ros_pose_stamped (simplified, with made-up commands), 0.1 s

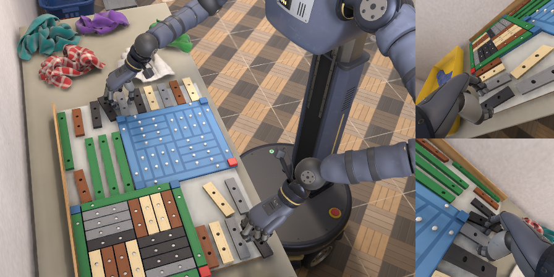R 509 -325 765, -1 0 -100, 96 -29 -1, 28, tips 15 25 125, 24 68 126, 6 70 126, -10 40 66, -21 39 59. L 453 317 788, 2 -1 -100, -99 16 -2, 34, tips 15 -23 124, 24 -71 125, 6 -71 125, -10 -40 66, -22 -39 60. Base. Camera 909 758 1810, -38 -56 -74, -83 56 0
right_pose: {position: {x: 0.5092, y: -0.3251, z: 0.7648}, orientation: {x: -0.802, y: -0.597, z: 0.004, w: 0.003}}
right_gripper: {position: 0.0283}
right_thumb: {thumb_x: 0.0146, thumb_y: 0.0255, thumb_z: 0.1245}
right_index: {index_x: 0.0240, index_y: 0.0680, index_z: 0.1256}
right_middle: {middle_x: 0.0060, middle_y: 0.0696, middle_z: 0.1257}
right_ring: {ring_x: -0.0098, ring_y: 0.0402, ring_z: 0.0660}
right_little: {little_x: -0.0213, little_y: 0.0395, little_z: 0.0595}
left_pose: {position: {x: 0.4531, y: 0.3170, z: 0.7883}, orientation: {x: -0.650, y: 0.760, z: -0.011, w: 0.006}}
left_gripper: {position: 0.0335}
left_thumb: {thumb_x: 0.0155, thumb_y: -0.0226, thumb_z: 0.1238}
left_index: {index_x: 0.0236, index_y: -0.0713, index_z: 0.1253}
left_middle: {middle_x: 0.0060, middle_y: -0.0710, middle_z: 0.1248}
left_ring: {ring_x: -0.0099, ring_y: -0.0401, ring_z: 0.0664}
left_little: {little_x: -0.0215, little_y: -0.0389, little_z: 0.0601}
base: {forward: 0.0000, left: 0.0000, turn_left: 0.000}

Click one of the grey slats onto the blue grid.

right_pose: {position: {x: 0.5075, y: -0.3252, z: 0.7617}, orientation: {x: -0.802, y: -0.597, z: 0.006, w: 0.007}}
right_gripper: {position: 0.0232}
right_thumb: {thumb_x: 0.0151, thumb_y: 0.0308, thumb_z: 0.1235}
right_index: {index_x: 0.0235, index_y: 0.0646, index_z: 0.1251}
right_middle: {middle_x: 0.0060, middle_y: 0.0652, middle_z: 0.1247}
right_little: {little_x: -0.0211, little_y: 0.0395, little_z: 0.0596}
left_pose: {position: {x: 0.4532, y: 0.3168, z: 0.7882}, orientation: {x: -0.650, y: 0.760, z: -0.011, w: 0.006}}
left_gripper: {position: 0.0337}
left_thumb: {thumb_x: 0.0153, thumb_y: -0.0225, thumb_z: 0.1239}
left_index: {index_x: 0.0236, index_y: -0.0712, index_z: 0.1253}
left_middle: {middle_x: 0.0060, middle_y: -0.0704, middle_z: 0.1249}
left_ring: {ring_x: -0.0099, ring_y: -0.0401, ring_z: 0.0665}
left_little: {little_x: -0.0206, little_y: -0.0389, little_z: 0.0597}
